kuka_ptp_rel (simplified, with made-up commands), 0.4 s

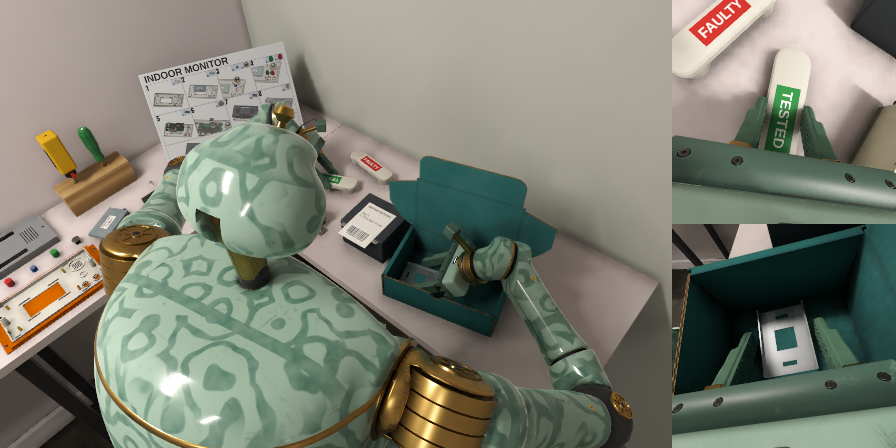R joints 48 39 -51 103 -111 73 -72, 467 -66 21, -2 77 -64, 100 3 1, 66. L joints 78 37 -66 50 -102 89 -104, 645 271 27, 10 -57 -82, -99 -15 -1, 37. Torso joints 253. Base. Camera -126 -300 891, 54 40 -74, 50 -86 -11

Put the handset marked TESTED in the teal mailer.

R: PTP_REL {A1 1.79, A2 0.93, A3 2.26, A4 3.60, A5 -0.62, A6 3.58, A7 2.94}
L: PTP_REL {A1 1.53, A2 3.59, A3 0.29, A4 8.19, A5 -0.34, A6 1.72, A7 4.92}
L: GRIP(33.1)
